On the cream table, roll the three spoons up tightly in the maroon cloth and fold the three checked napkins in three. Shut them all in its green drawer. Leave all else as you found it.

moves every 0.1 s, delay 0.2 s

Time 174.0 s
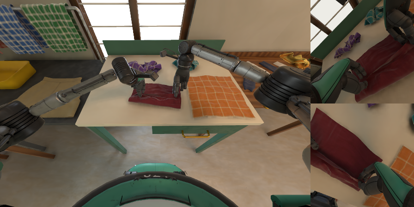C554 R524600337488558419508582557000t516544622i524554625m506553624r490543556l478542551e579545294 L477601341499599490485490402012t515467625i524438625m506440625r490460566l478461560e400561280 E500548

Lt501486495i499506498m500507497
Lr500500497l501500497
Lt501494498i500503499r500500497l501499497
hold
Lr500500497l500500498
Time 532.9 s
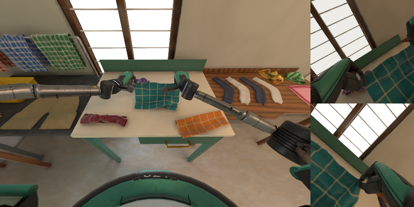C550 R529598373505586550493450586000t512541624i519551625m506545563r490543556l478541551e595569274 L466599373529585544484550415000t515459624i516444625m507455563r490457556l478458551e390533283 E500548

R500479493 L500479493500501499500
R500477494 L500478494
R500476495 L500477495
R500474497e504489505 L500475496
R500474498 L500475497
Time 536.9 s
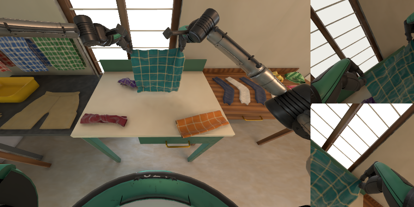C550 R529552384505590543493458590000t512541624i519551625m506545563r490543556l478541551e589550290 L466554383528589537483542411000t515459624i516444625m507455563r490457556l478458551e393505281 E500548

hold
hold
hold
hold
hold
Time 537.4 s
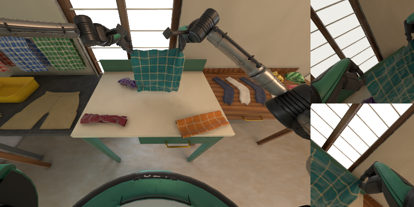C550 R529552384505590543493458590000t512541624i519551625m506545563r490543556l478541551e589550290 L466554383528589537483542411000t515459624i516444625m507455563r490457556l478458551e393505281 E500548

R500504499 L500504498
R500509497 L500509496
R501513496 L500513495
R501513495 L500513494
R500512493 L500512493
R500510491 L500510491499500500500
R500508488499501500500 L500508488
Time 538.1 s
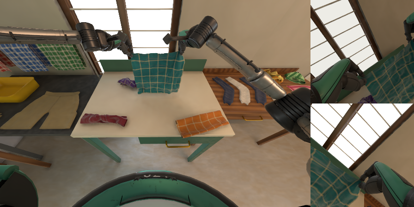C550 R529556383505590543493458590000t512541624i519551625m506545563r490543556l478541551e591552288 L466558381528589537483542411000t515459624i516444625m507455563r490457556l478458551e391508281 E500548

R500507485e507500494 L500507485499500500500
R500507482498500499500 L500507483498500500500
R500506480498500499500 L500506481497500500500
R500507479497500500500 L500507479497500501500
R500507478497500500500 L500507479497500501500
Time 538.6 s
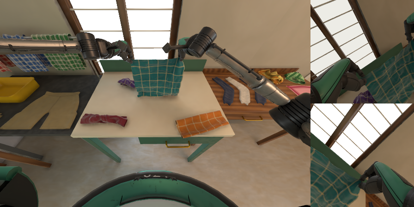C550 R529562376506591542493459591000t512541624i519551625m506545563r490543556l478541551e594554285 L466564375528589536483541410000t515459624i516444625m507455563r490457556l478458551e388512279 E500548

R500507479497500500500 L500508479e494500492
R500509479497500500500 L500509480498500500500
R500510480497500500500 L500510480497500500500
R500511480 L500511480497500501500
R500512480498500500500 L500512480498500501500
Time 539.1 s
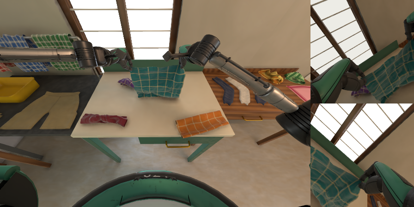C550 R529566365506593537493463593000t512541624i519551625m506545563r490543556l478541551e597556281 L466568364527591532483537409000t515459624i516444625m507455563r490457556l478458551e384512274 E500548

R500513480497500499500 L500512481498500501500
R499513480497500500500 L500512481497501500500
R500512480497500500500e507500492 L500512481497501500500
R500513480497500500500e508500492 L500512480497500500500
R500512481 L501511481498500501500
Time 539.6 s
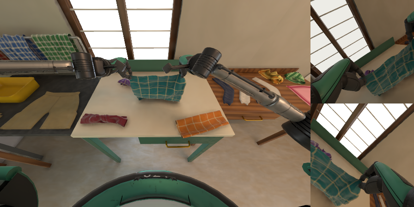C550 R529572355506594534493467594000t512541624i519551625m506545563r490543556l478541551e601558277 L466574354526592528483533407000t515459624i516444625m507455563r490457556l478458551e381515271 E500548

R500512481497500500500 L500512482497500501500
R500511482497500501500 L500511482
R500511483497500501500 L500512482497500500500
R500511483497499501500 L500511483497500501500e496510495
R500510484497499502500 L500510484497500501500e496508495
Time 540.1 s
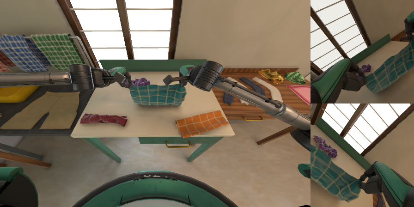C550 R529578345506595530493471595000t512541624i519551625m506545563r490543556l478541551e604559272 L466580345526594524482529406000t515459624i516444625m507455563r490457556l478458551e378518268 E500548

R501510485497499502500 L500510485497500501500
R500509485497500502500 L500509486498500500500
R501509486497500502500 L500509486498500500500
R500509487497499502500 L500509488498500500500
R500507488497499502500 L500508489498500501500
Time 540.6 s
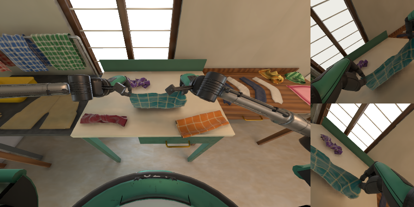C550 R529583338503597526492475596000t512542624i519551625m506545563r490543556l478541551e607559268 L466584337525595520482525405000t515459624i516444625m507455563r490457556l478458551e376522265 E500548

R500507489498499502500 L500507490498500501500
R500506491498500502500 L500506490498500500500
R501504495 L500504494
hold
hold
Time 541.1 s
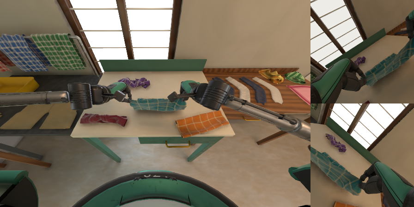C550 R529587331499598521492479597000t512542624i519551625m506545563r490543556l478541551e609559264 L466589331524596516482521404000t515459624i516444625m507455563r490457556l478458551e375524263 E500548

hold
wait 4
R500501503501500499500 L501501504
R500502507502500499500 L501502508501500500500
R500502510502500499500 L501502511502500500500
R500503512503500498500 L501502511503500500500
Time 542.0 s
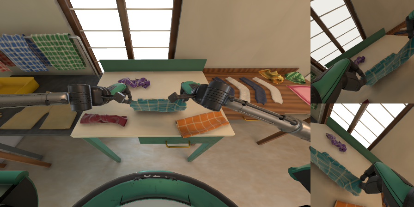C550 R529588330499598521493479598000t512542624i519551625m506545563r490543556l478541551e609560264 L466589330525596516482521404000t515459624i516444625m507455563r490457556l478458551e375524264 E500548

R500503513503500498500 L500503513503500500500
R500503513503501498500 L500503514503500499500
R500503515503501498500e495500506 L501503515503500499500e505499508
R500504516504501498500 L501503516503500499500
R500504517504500498500 L501503517504500500500
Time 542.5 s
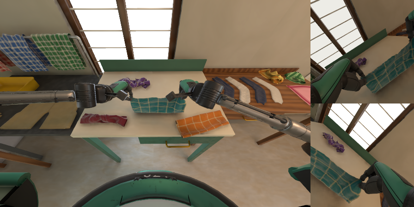C550 R529589336502597525492475597000t512542624i519551625m506545563r490543556l478541551e607561266 L466591336524595520482524405000t515459624i516444625m507455563r490457556l478458551e377524267 E500548

R500505516504500499500 L500505518504500500500
R500504518504500499500 L501505518504500499500
R500504518504500499500 L501504518503500499500
R500505518504500499500 L501504519504500499500
R501505518504500500500 L501505519504500499500
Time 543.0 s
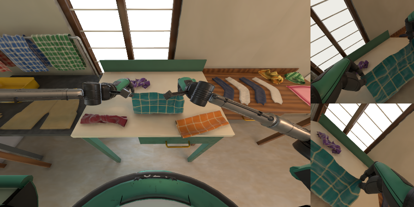C550 R529592346505595531492469595000t512541624i519551625m506545563r490543556l478541551e605563268 L467593346526593526482531406000t515459624i516444625m507455563r490457556l478458551e380526272 E500548

R501506518504500500500 L500505519504500499500
R501505518504500500500 L500505518504500499500e508503510
R500505518504500500500 L500505518504500500500e508503510
R500505518504500501500 L501505518504500500500
R501505517504500501500 L501505517504500499500
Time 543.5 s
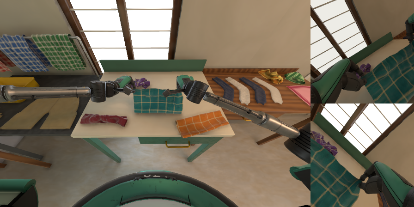C550 R530595355506593537492463593000t512541624i519551625m506545563r490543556l478541551e602565270 L467596356527591531483537409000t515459624i516444625m507455563r490457556l478458551e383529276 E500548

R501505516504500501500 L500505516503500499500
R500504515504500500500 L500504515503500499500
R500504514503500500500 L500504514503500499500
R500504513503500500500 L500503513503499499500
R500503512503500501500e497500504 L500504512503499500500
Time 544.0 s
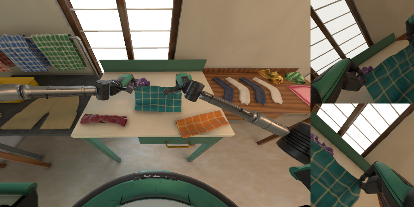C550 R530597364505590543492457590000t512541624i519551625m506545563r490543556l478541551e599567271 L467599365528589537483542411000t515459624i516444625m507455563r490457556l478458551e386532280 E500548

R501504510503500500500 L501503511503500500500
R501503509502500500500 L501503509
R500502505 L500501506
L499500502501500500500
hold
